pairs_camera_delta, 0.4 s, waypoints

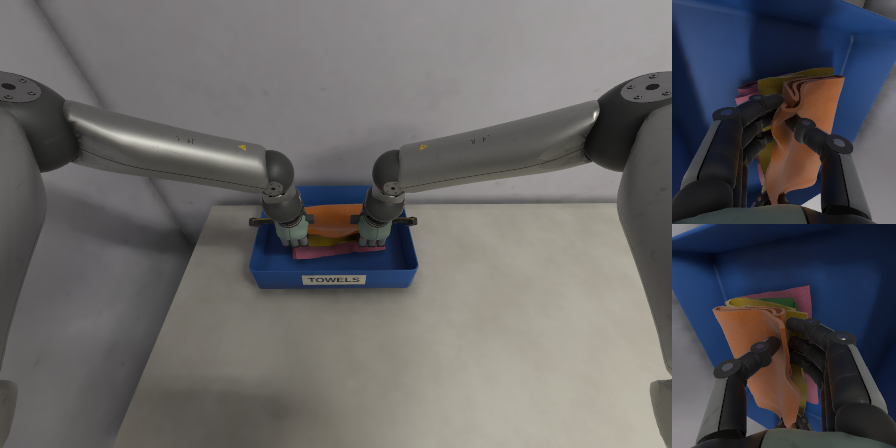R 89 20 747, -1 27 96, 2 96 -27, 8, tips 0 -13 145, 23 12 146, 0 13 146, -23 12 146. L -104 20 746, -1 26 97, -1 -97 26, 8, tips 0 10 143, 23 -10 145, 0 -15 147, -23 -10 146. Base. Head 0 48. Camera 663, 0 -67 -75

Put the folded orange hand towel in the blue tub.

R: position x=+0 y=+3 z=-5 rotation rx=-2.8 ry=+0.0 rz=+0.0 grip=+8 thumb thumb_x=+0 thumb_y=-6 thumb_z=+0 index index_x=+0 index_y=+6 index_z=+0 middle middle_x=+0 middle_y=+5 middle_z=+0 ring ring_x=+0 ring_y=+5 ring_z=+1 | L: position x=+0 y=+3 z=-4 rotation rx=-3.4 ry=+0.0 rz=+0.0 grip=+11 thumb thumb_x=+0 thumb_y=+10 thumb_z=+2 index index_x=+0 index_y=-8 index_z=+1 middle middle_x=+0 middle_y=-3 middle_z=+0 ring ring_x=+0 ring_y=-8 ring_z=+1 | base forward=+0 left=+0 turn_left=+0.0 | head pan=+0.0 tilt=+0.3
